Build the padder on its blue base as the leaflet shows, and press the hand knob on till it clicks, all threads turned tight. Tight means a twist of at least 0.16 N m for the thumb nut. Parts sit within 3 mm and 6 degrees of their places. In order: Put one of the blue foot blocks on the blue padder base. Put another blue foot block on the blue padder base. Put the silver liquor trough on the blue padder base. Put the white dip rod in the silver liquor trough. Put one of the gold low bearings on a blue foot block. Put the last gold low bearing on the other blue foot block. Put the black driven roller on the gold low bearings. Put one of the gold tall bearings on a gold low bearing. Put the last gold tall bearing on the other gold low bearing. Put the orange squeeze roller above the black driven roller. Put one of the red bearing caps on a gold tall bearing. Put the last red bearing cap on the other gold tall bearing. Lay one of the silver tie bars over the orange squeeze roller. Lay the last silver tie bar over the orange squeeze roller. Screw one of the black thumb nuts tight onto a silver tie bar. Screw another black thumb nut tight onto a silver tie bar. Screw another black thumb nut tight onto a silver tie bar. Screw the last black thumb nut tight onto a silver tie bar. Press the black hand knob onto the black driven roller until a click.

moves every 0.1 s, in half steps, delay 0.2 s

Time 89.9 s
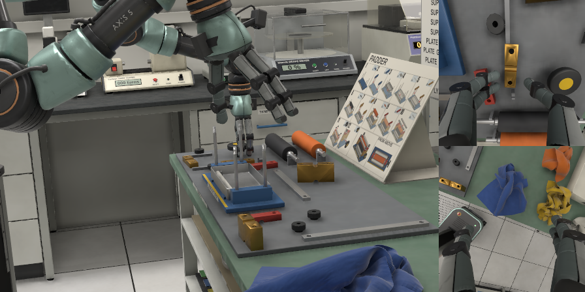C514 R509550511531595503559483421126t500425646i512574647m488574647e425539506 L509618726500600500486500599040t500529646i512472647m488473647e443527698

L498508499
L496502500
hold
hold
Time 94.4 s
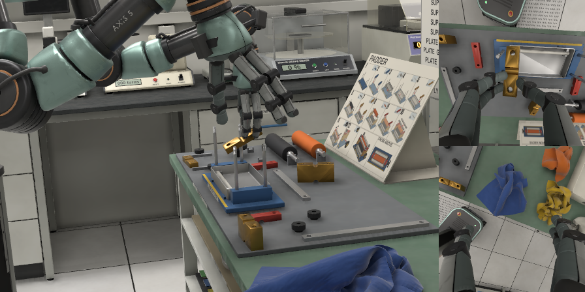C514 R509550510531595503559483421126t500425646i512574647m488574647e425539506 L511584641500600500480500598015t500515644i512485646m488481647e434545650

hold
hold
hold
hold
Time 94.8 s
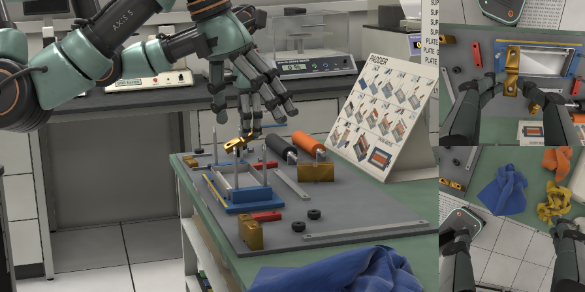C514 R509550510531595503559483421126t500425646i512574647m488574647e425539506 L511584641500600500480500598015t500515644i512485646m488481647e434545650

hold
L496498503
hold
hold
hold
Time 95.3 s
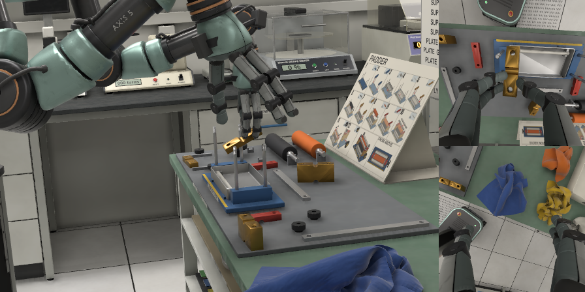C514 R509550510531595503559483421126t500425646i512574647m488574647e425539506 L511585641500600500480500598015t500515644i512485646m488481647e434545650

L522496505
L549496511
L566494514
L570496514t500476489i500521490m500526488
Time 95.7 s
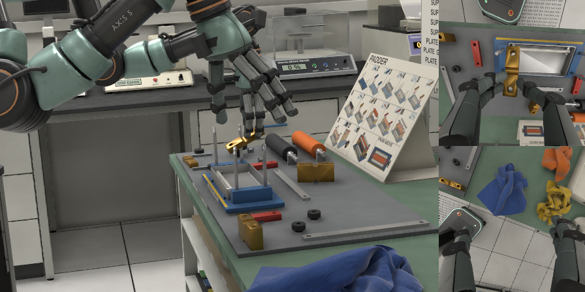C514 R509550510531595503559483421126t500425646i512574647m488574647e425539506 L514584642500600500480500598015t500515644i512485646m488481647e435545650

R497498501 L570496514
L565498511498496499500
L552506501493478501500
L535518494487458502500
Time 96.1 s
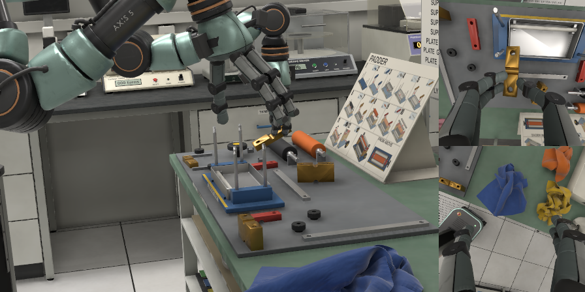C514 R509550510531595503559483421126t500425646i512574647m488574647e425539506 L529585645500600500480500598015t500515645i512485646m488481647e449541653

L525530489483444502500
L519536483482438504500
L516538479480434503500
L516538479480434503500
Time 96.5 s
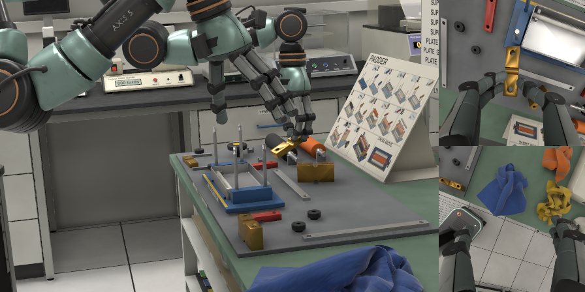C514 R509550510531595503559483421126t500425646i512574647m488574647e424539505 L537590643499600490450508586015t500516645i512485646m488481647e458537655

L516540479480432503500
L516538479480434503500
L515538481480434503500
L513538480480434503500
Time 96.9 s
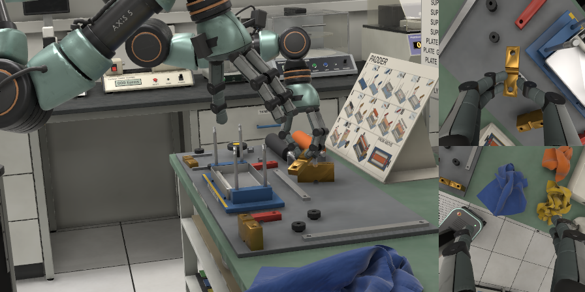C514 R509550510531595503559483421126t500425646i512574647m488574647e424539505 L541599638505597477416516551015t500516645i512485646m488481647e459536656

L513536480480436503500
L513538480480440503500
L510542487486458501500
L504544493493478501500
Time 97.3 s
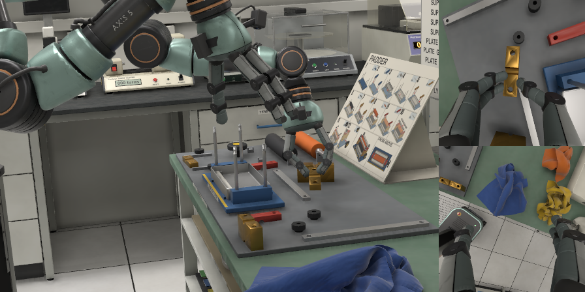C514 R509550510531595503559483421126t500425646i512574647m488574647e424539505 L545608633515594468402518505015t500516645i512485646m488481647e458536656

L499542497
L498534499
L497526501
L497514501
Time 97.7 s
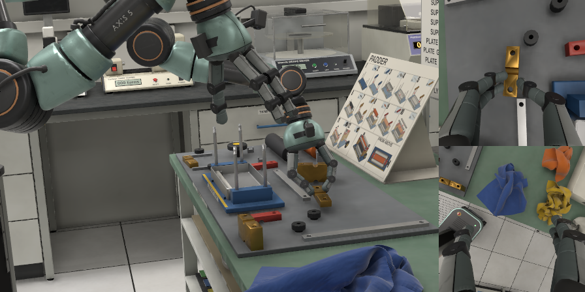C514 R509550510531595503559483421126t500425646i512574647m488574647e424539505 L547618632519592466402517489015t500516645i512485646m488481647e460535654

L496508500
L496504500
L497504501
hold
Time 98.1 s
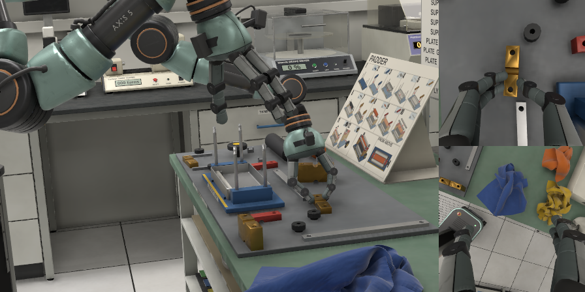C514 R509550510531595503559483421126t500425646i512574647m488574647e424539505 L547621632520592466402517489015t500516645i512485646m488482647e462534654

hold
hold
Lt500487495i500511495m500513495
Lt500499500i500501500m500501500
Lt500501500i500498500m500499500
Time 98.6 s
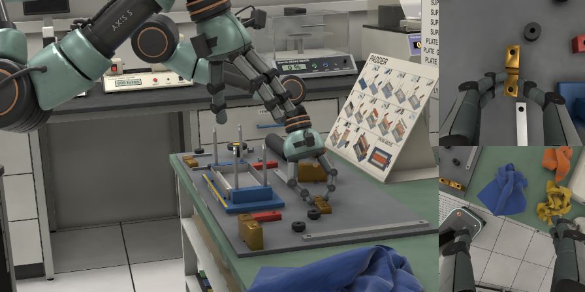C514 R509550510531595503559483421126t500425646i512574647m488574647e424539505 L547621632520592466402517489016t500516645i512485645m488482647e463534654

L498498499t500503500i500497500m500498500
Lt500504500i500496500m500497499
Lt500510500i500490501m500493499
Lt500513500i500490501m500491499
Lt500514500m500494500
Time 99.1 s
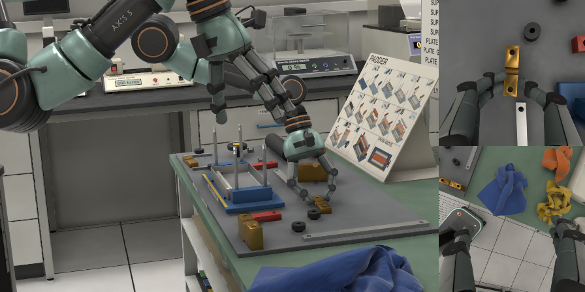C514 R509550510531595503559483421126t500425646i512574647m488574647e424539505 L547621632520592466402517489022t500519645i512482645m488478647e463534654

Lt500512500m500498500
Lt500510500i500498500
L495500502
Lt500505501
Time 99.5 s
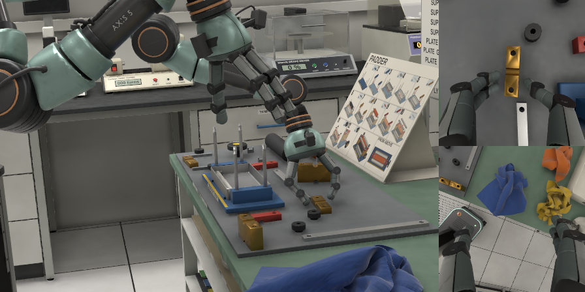C514 R509550510531595503559483421126t500425646i512574647m488574647e424539505 L547621632520592466402517489039t500529645i512474646m488472647e463533654

L495500502
L495498502t500502502
L494484503
L493460508t500501501
